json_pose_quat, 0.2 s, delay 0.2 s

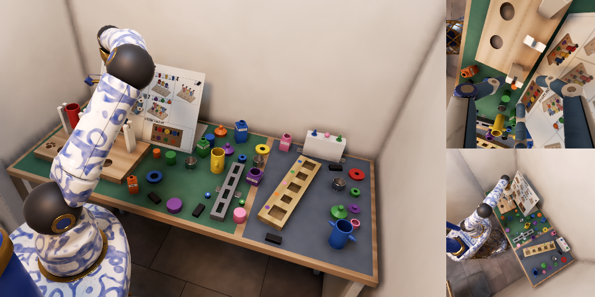R 537 -26 191, 0 0 -100, 92 -39 0, 60, tips 0 -38 147, 33 19 147, -33 19 146. Base. Camera -380 -334 838, 75 -3 -66, 0 -100 5
{"arm": {"position": [0.537, -0.026, 0.191], "rotation": [0.002, 0.833, 0.554, 0.001], "gripper": 0.060, "thumb": [0.000, -0.038, 0.147], "index": [0.033, 0.019, 0.147], "middle": [-0.033, 0.019, 0.146]}, "base": [0.000, 0.000, 0.000]}

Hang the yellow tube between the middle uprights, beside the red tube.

{"arm": {"position": [0.537, -0.027, 0.191]}, "base": [0.004, -0.093, -0.207]}
